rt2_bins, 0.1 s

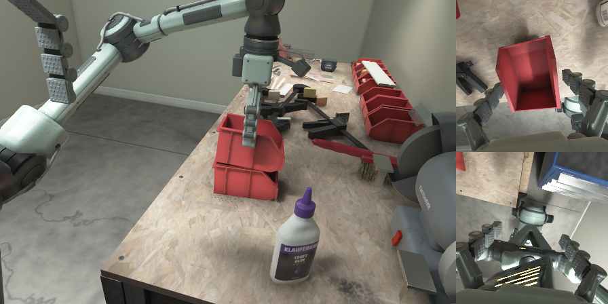R 331 39 1192, 0 0 -100, 0 -100 0, 116. L 487 420 1036, 0 -1 -100, 9 -100 1, 116. Camera 565 -151 1317, -18 85 -50, 97 25 6

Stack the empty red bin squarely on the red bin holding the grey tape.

0 128 128 128 128 128 128 0 127 127 134 128 128 128 0
